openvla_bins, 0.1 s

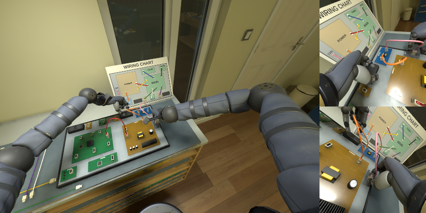R -22 90 700, -8 66 75, -37 -71 59, 1, tips 16 35 124, 16 56 125, 7 45 62, -10 43 56, -22 42 51. L -203 30 716, 35 76 56, -40 65 -64, 13, tips 15 -27 125, 15 -66 125, 6 -44 74, -10 -40 66, -22 -39 60. Base. Camera 625, 0 -70 -71

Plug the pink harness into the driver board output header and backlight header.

128 128 128 128 128 128 0 128 128 128 128 128 128 128 128 128 128 128 128 128 128 128 128 128 128 128 128 128 34 128 128 128 128 128 128 128 128 128 128 128 128 128 128 128 128 128 128
